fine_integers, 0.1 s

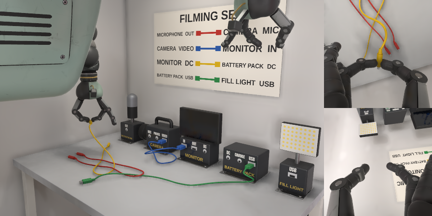R 603 -20 409, 67 14 -73, -16 99 4, 34, tips 0 -27 145, 23 100 132, 0 25 147, -23 103 129. L 410 549 137, 1 0 -100, -95 33 -1, 5, tips 0 14 129, 23 -78 145, 0 -8 131, -23 -83 144. Base. Camera -17 -436 395, 59 78 -20, 80 -60 0
60280,-1964,40949,-1702,23836,1282,3415,0,-2677,14455,2303,9999,13151,0,2508,14659,-2303,10259,12908,41038,54869,13678,-18197,25505,-33,453,0,1390,12936,2303,-7819,14463,0,-834,13074,-2303,-8261,14359,0,0,0

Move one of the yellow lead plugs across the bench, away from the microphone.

60318,-1958,40914,-1702,23838,1272,3454,0,-2768,14427,2303,10377,12784,0,2473,14647,-2303,10301,12855,37376,53947,11450,-19924,24163,-155,24,0,320,12218,2303,-7786,14475,0,645,12051,-2303,-8261,14259,9,-11,0
